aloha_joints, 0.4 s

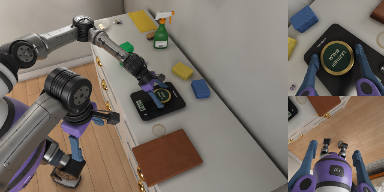R joints 110 -3 -84 73 -72 101 -101, 438 80 276, 0 0 -100, 0 -100 0, 100. L joints 25 76 -33 106 51 -56 41, 532 488 39, 61 10 -79, 16 -99 0, 100. Torso joints 166. Camera 683 -135 820, -23 59 -78, 93 37 1
[0.440, 1.322, -0.583, 1.856, 0.894, -0.974, 0.719, 1.00, 1.929, -0.051, -1.463, 1.271, -1.251, 1.755, -1.771, 1.00, 0.166]

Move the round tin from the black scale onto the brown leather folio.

[0.443, 1.318, -0.583, 1.854, 0.892, -0.977, 0.718, 0.82, 1.928, -0.051, -1.463, 1.270, -1.251, 1.755, -1.771, 1.00, 0.166]
